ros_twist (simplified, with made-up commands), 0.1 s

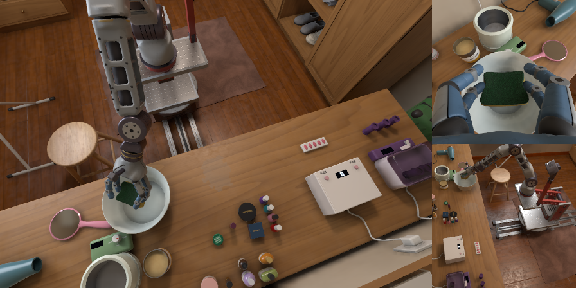R 939 -237 176, 54 -45 -72, -65 -76 0, 70, tips 18 -43 147, 18 43 147, -18 43 147, -18 -43 146. Base. Camera 1135 -15 892, -36 14 -92, 33 94 1

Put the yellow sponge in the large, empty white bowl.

twist: {linear: {x: 0.002, y: -0.001, z: -0.007}, angular: {x: 0.03, y: 0.01, z: -0.05}}
gripper: {position: 0.070}
thumb: {thumb_x: 0.000, thumb_y: 0.000, thumb_z: 0.000}
index: {index_x: 0.000, index_y: 0.000, index_z: 0.000}
middle: {middle_x: 0.000, middle_y: 0.000, middle_z: 0.000}
ring: {ring_x: 0.000, ring_y: 0.000, ring_z: 0.000}
cmd_vel: {linear: {x: 0.000, y: 0.000}, angular: {z: 0.00}}
